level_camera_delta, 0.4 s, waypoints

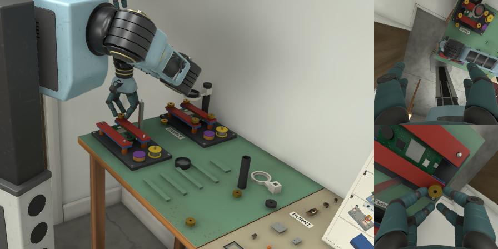R -161 691 1435, 0 100 0, -95 0 32, 26, tips 19 -22 130, 19 21 130, -19 9 131, -19 -9 131. L -232 321 1450, 0 100 0, 86 0 -50, 112, tips 19 66 131, 19 -66 131, -19 -66 131, -19 66 131. Base. Camera 759, 4 45 89, 100 -8 0

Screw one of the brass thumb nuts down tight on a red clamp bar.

R489498491500396501506t500498501i500504501m500515500r500485500 L500500500 B500500500
